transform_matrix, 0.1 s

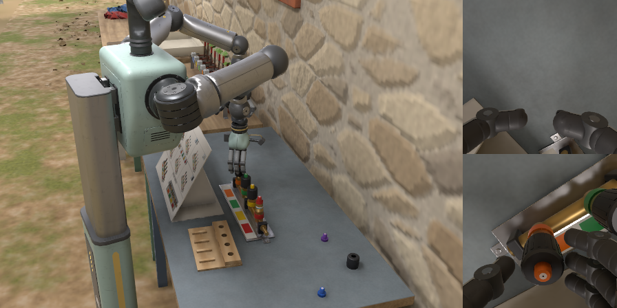R 422 92 115, 0 -2 -100, -64 -77 1, 44, tips 0 -32 145, 23 30 146, 0 30 147, -23 30 146. L 559 346 198, 1 0 -100, 63 -77 1, 20, tips 0 20 129, 23 -102 129, 0 -18 130, -23 -102 129. Base. Camera -346 -1374 1006, 40 80 -45, 89 -45 0
right matrix: 0.771 -0.637 -0.002 0.422 -0.637 -0.771 -0.017 0.092 0.009 0.014 -1.000 0.115; gripper: 0.044; thumb: 0.000 -0.032 0.145; index: 0.023 0.030 0.146; middle: 0.000 0.030 0.147; ring: -0.023 0.030 0.146
left matrix: 0.773 0.634 0.007 0.559 0.634 -0.773 -0.004 0.346 0.003 0.008 -1.000 0.198; gripper: 0.020; thumb: 0.000 0.020 0.129; index: 0.023 -0.102 0.129; middle: 0.000 -0.018 0.130; ring: -0.023 -0.102 0.129
base: 0.000 0.000 0.000

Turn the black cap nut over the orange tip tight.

right matrix: 0.975 -0.224 -0.004 0.422 -0.224 -0.974 -0.016 0.092 0.000 0.016 -1.000 0.116; middle: 0.000 0.030 0.146
left matrix: 0.773 0.634 0.007 0.560 0.634 -0.773 -0.003 0.345 0.004 0.007 -1.000 0.198; index: 0.023 -0.103 0.129
